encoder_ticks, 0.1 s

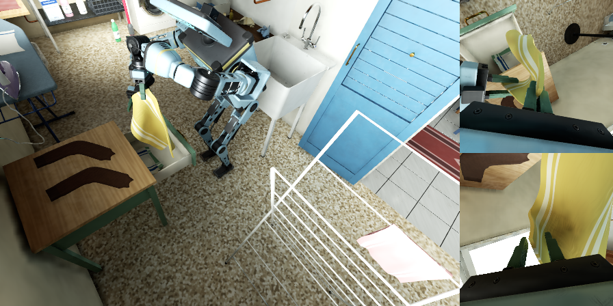R joints 98 35 -79 114 10 -34 59, 581 24 999, 68 71 -17, -73 67 -10, 35. L joints 144 15 -91 86 94 -107 33, 538 86 1106, 25 27 -93, 53 76 37, 3. Torso joints 379. Base. Camera 783 899 1806, -43 -41 -81, -78 62 10
3168,2442,1144,3345,2165,1660,2720,35,3690,2221,1012,3029,3120,831,2418,3,379,0,0,2048

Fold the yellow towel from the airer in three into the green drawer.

3168,2440,1144,3342,2165,1660,2720,35,3690,2221,1012,3029,3121,831,2416,0,379,0,0,2048
